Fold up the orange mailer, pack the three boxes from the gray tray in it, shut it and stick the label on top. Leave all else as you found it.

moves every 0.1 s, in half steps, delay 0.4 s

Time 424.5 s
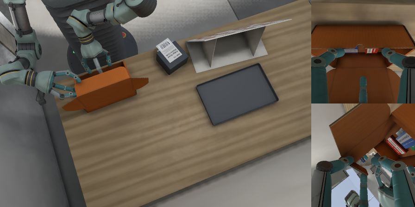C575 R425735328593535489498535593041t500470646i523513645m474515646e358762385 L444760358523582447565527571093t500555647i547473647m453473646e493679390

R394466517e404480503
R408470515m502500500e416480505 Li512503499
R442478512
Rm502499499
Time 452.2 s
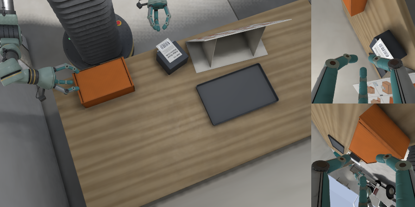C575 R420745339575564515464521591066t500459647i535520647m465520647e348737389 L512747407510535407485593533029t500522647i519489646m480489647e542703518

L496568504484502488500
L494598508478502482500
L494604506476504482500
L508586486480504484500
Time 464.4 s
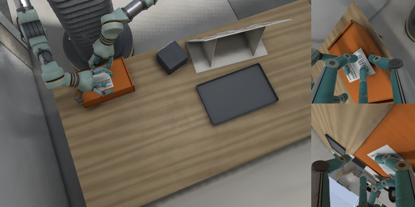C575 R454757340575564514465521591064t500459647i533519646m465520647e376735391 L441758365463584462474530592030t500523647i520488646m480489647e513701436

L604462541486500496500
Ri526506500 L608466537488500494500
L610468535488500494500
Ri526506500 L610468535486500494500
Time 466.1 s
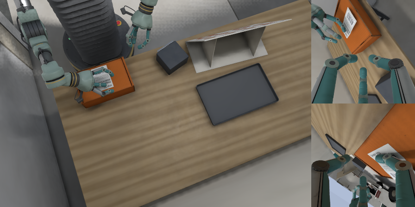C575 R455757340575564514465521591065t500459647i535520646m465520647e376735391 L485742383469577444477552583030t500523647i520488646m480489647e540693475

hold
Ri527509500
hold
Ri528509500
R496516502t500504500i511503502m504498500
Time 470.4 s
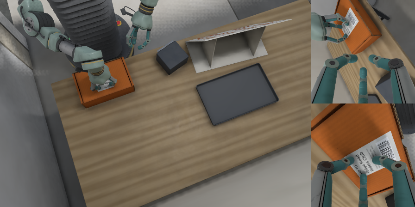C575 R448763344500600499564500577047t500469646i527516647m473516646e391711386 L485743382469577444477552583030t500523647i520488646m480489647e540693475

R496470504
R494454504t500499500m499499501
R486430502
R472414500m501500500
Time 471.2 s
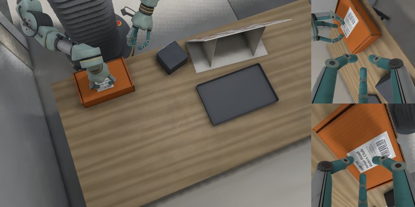C575 R447754344500600500564500577048t500468647i527516647m472515647e389707384 L485743382469577444477551583030t500523647i520488646m480489647e540693475

R386458473
R394462477e412476477
R424472485
R456484494
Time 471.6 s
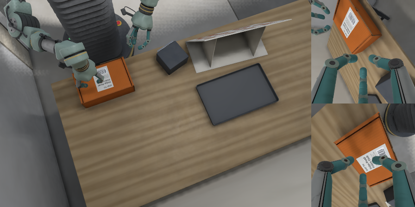C575 R433745340500600500564500577047t500469647i527516647m472516647e376705378 L485743382469577444477551583030t500523647i520488646m480489647e540693475

hold
hold
R498496502
hold
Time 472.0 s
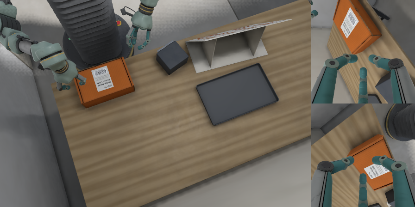C575 R419741336500600500564500577047t500469647i527516647m472516647e363702375 L485743382469577444477552583030t500523647i520488646m480489647e540693475

hold
hold
hold
hold
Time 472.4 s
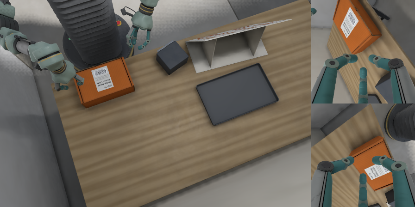C575 R419740336500600500564500577047t500469647i527516647m472516647e363701375 L485743382469577444477551583030t500523647i520488646m480489647e540693475

hold
hold
hold
hold
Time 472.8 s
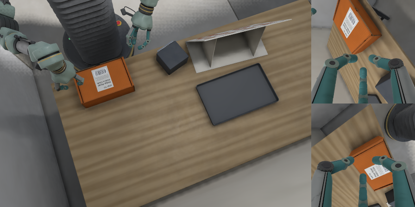C575 R419740336500600500564500577047t500469647i527516647m472516647e363701375 L485743382469577444477551583030t500523647i520488646m480489647e540693475

hold
hold
hold
hold
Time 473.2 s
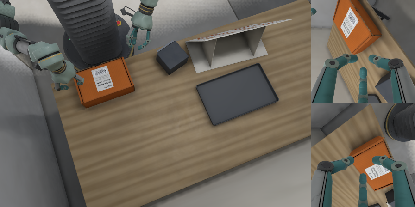C575 R419740336500600500564500577047t500469647i527516647m472516647e363701375 L485743382469577444477551583030t500523647i520488646m480489647e540693475

done
